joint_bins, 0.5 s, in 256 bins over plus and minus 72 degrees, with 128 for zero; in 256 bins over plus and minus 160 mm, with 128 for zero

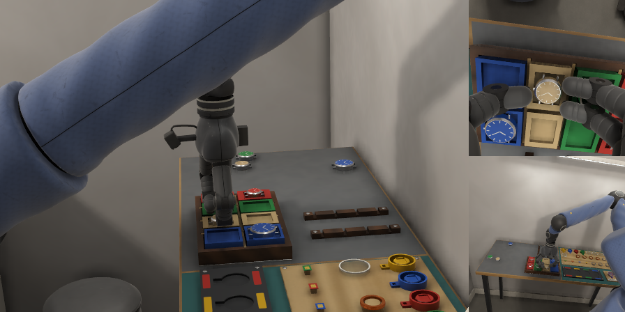R joints 128 33 -113 131 -68 23 127, 561 -105 45, -1 0 -100, 52 85 0, 31, tips 0 -28 159, 15 26 160, -15 26 160. Torso joints 414. Base. Camera -156 -1076 550, 58 75 -32, 78 -62 -5

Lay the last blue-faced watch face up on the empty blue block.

126 118 124 102 126 133 114 77 128 122 128 128 135 128 128 133 128 127 128 128 128
